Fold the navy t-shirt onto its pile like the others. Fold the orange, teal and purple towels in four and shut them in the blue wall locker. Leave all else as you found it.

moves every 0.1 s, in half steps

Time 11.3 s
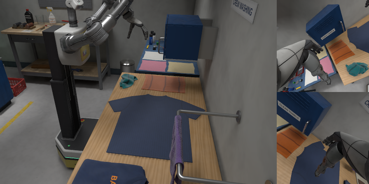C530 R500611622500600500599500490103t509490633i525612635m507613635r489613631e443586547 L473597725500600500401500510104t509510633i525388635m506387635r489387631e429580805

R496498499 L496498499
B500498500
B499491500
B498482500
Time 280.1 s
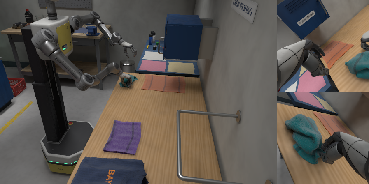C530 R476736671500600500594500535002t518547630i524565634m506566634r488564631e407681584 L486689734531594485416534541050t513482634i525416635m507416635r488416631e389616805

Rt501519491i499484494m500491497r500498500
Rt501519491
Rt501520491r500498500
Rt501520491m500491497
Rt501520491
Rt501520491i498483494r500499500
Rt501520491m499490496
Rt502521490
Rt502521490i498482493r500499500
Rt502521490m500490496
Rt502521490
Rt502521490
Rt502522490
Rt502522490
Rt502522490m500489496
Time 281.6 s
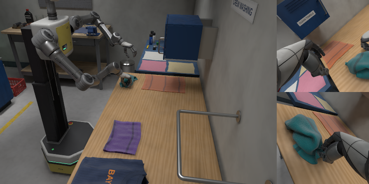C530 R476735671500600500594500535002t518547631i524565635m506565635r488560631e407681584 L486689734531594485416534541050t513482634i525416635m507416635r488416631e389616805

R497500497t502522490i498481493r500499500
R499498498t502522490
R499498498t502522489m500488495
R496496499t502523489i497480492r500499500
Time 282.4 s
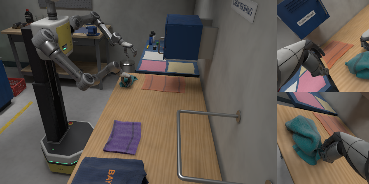C530 R476733671500600500593500536001t518547631i525565635m507565636r489558632e408681584 L486689734531594485416534541050t513482634i525416635m507416635r488416631e389616805

R499484498t502524488
R499478498500500498500t502524489
R497468495501500496500t502524488
R500458494501500496500t502524488
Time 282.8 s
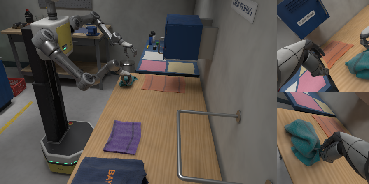C530 R476728670502600501593498536001t518547631i525565636m506565636r489558631e409680582 L486689734531594485416534541050t513482634i525416635m507416635r488416631e389616805

R500448490501500494500t502524488r500499500
R503444486501500494500t502524488
R504442483503500495500t502524488e516480479
R505442481503500495500t502524488i497479492
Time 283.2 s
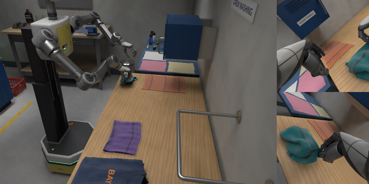C530 R477716667506600502593494536001t518547631i525565636m506565636r489557632e411677578 L486689734531594485416534541050t513482634i525416635m507416635r488416631e389616805

R507442479501500494500t502524488
R508444475502500492500t502524488m500487494
R509444471504500493500t502525488
R511442466504500493500t502525488
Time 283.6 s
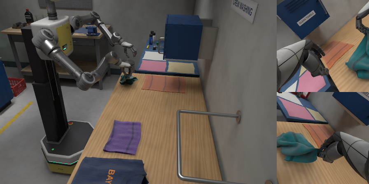C530 R480704662511599505593488535001t518547632i525565636m507564636r489557632e412674572 L486689734531594485416534541050t513482634i525416635m507416635r488416631e389616805

R512442460502498492500t502525488
R516442454502498490500t502525488e508474459
R518444451504500491500t502525488r500499500e507472456
R519444447504500493500t502525488
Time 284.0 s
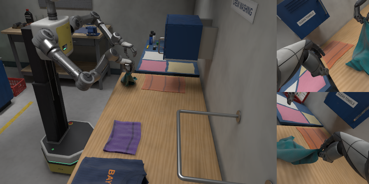C530 R484692652518598507592481535001t518547632i526565636m507565636r489556632e413669563 L486689734531594485416534541050t513482634i525416635m507416635r488416631e389616805

R523444442502500492500t502525488i496478491m499486494
R523446442502500492500t502525487
R520450445504500493500t502525488
R516460452503500495500t503525488
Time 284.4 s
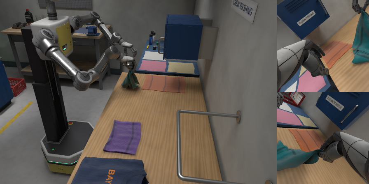C530 R489682641523597509590475535001t518547632i524565636m507564637r489556631e413663554 L486689734531594485416534541050t513482634i525416635m507416635r488416631e389616805

R510472468501500496500t503525488
R507484481t503525487
R502492492t503525487r500499500
Rt503525487
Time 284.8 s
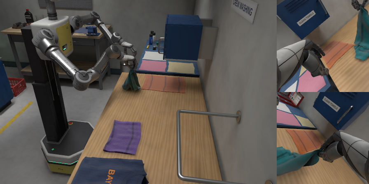C530 R491679638524597509590475535001t518547632i524565636m507564637r489556632e412661550 L486689734531594485416534541050t513482634i525416635m507416635r488416631e389616805

R497498497t503525487
Rt503525487
Rt503525487
Rt503525487
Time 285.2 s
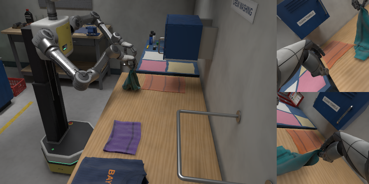C530 R491679637524597509590475535001t518547632i524565636m507564637r489555631e412661550 L486689734531594485416534541050t513482634i525416635m507416635r488416631e389616805

Rt503525487
Rt503525487
Rt503525487
Rt503525487
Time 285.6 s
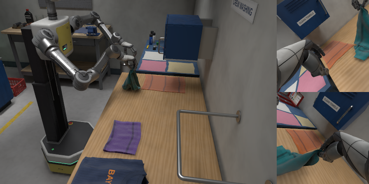C530 R491679637524597509590475535001t518547632i524565636m507564637r489555631e412661550 L486689734531594485416534541050t513482634i525416635m507416635r488416631e389616805

Rt503525487
R499496498500500498500t503525487
R497486495t503525487
R496470491503498497500t503525487
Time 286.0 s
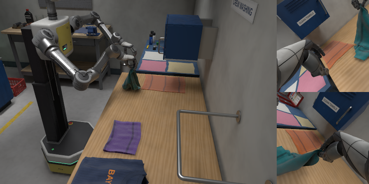C530 R491677637525596509590474535001t518547632i524565636m507564637r489555631e412661550 L486689734531594485416534541050t513482634i525416635m507416635r488416631e389616805

R496446484503494495500t503525487e506468477
R495428480503490495500t503525487
R496412474504488493500t503525487
R495410472504486493500t503525487
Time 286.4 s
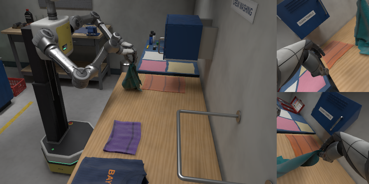C530 R491661633528595514586468541001t518548632i524565636m507564637r489555631e413653543 L486689734531594485416534541050t513482634i525416635m507416635r488416631e389616805

R497408472504486491500t503525487
R497414470506486491500t503525487
R497422470506486491500t503525487
R497430470504486493500t503525487
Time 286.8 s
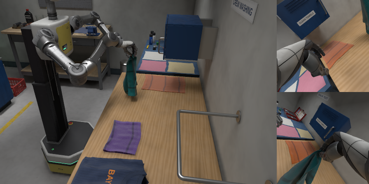C530 R491644627533592520579462549001t518548632i524566636m507564637r489555631e412642535 L486689734531594485416534541050t513482634i525416635m507416635r488416631e389616805

R498438468504482493500t502525487
R500444467505478495500t502525487
R500450467505474497500t502525487
R502450468505470497500t502525487
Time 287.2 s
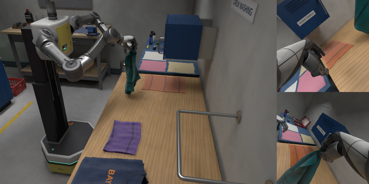C530 R491633621531591528568458560001t518548632i524566636m507564637r489555631e409632527 L486689734531594485416534541050t513482634i525416635m507416635r488416631e389616805

R502452468505470497500t502525487
R502452468502470499500t502525487i498477490
R504456466502470499500t502525487
R506458467505472497500t502525487
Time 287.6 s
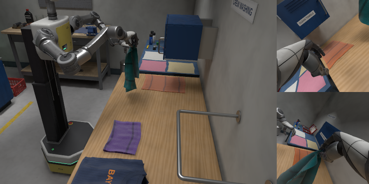C530 R492623615526589537552455573001t518548632i526565636m507564637r489555631e406620522 L486689734531594485416534541050t513482634i525416635m507416635r488416631e389616805

R506462467505470497500t503525488
R504466468504470499500t503525487i495478491m499486494
R504470468504470499500t503525487
R506474468502470499500t503526487e524494520
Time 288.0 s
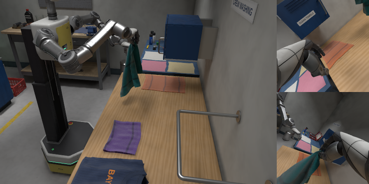C530 R494616608518588545534452581000t518547632i523564636m506562637r489555631e408617523 L486689734531594485416534541050t513482634i525416635m507416635r488416631e389616805

R505480472502472499500t503526487
R504486476502478499500t503526487i499477491
R502492484502486499500t503526487
R500496490502492500500t503526487
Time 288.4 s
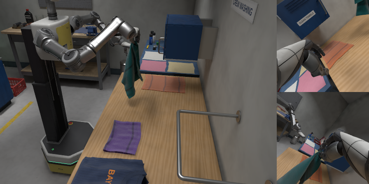C530 R495614604513586549522450584000t518547632i529561636m506562636r489555631e412617527 L486689734531594485415534541050t513482634i525416635m507416635r488416631e389616805

R498498493500496500500t503527487m500487494r500499500
R497498497t503527487
Rt503527487
Rt503527487r500499500
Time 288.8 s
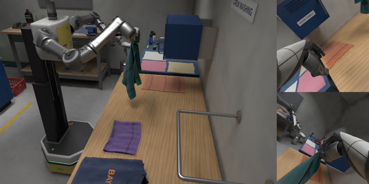C530 R495614604512587549521450584000t518548632i530561636m507562637r489554631e413617527 L486689734531594485416534541050t513482634i525416635m507416635r488416631e388616805

Rt503527486
Rt503527486
Rt503527486
Rt503527486
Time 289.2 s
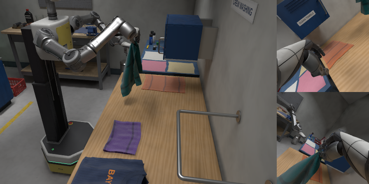C530 R495614604512587549521450584000t518548632i530561636m507562637r489553632e413617527 L486689734531594485416534541050t513482634i525416635m507416635r488416631e389616805

Rt503527486
Rt503527486
Rt503527486
Rt503527486
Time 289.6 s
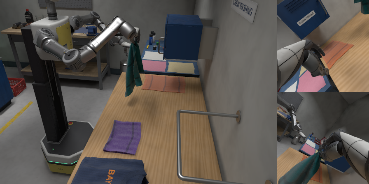C530 R495614604512587548521450584000t518548632i530561636m507562637r489553632e413617527 L486689734531594485416534541050t513482634i525416635m507416635r488416631e389616805

Rt503527486
Rt503527486
Rt503527486
Rt503527486
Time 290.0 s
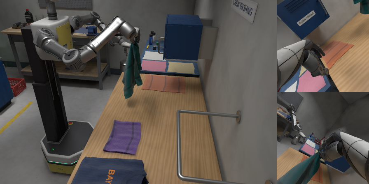C530 R495614604512587548521450584000t518548632i530561636m507562637r489553632e413617527 L486689734531594485416534541050t513482634i525416635m507416635r488416631e389616805

Rt503527486
Rt503527486
Rt503527486
Rt503527486
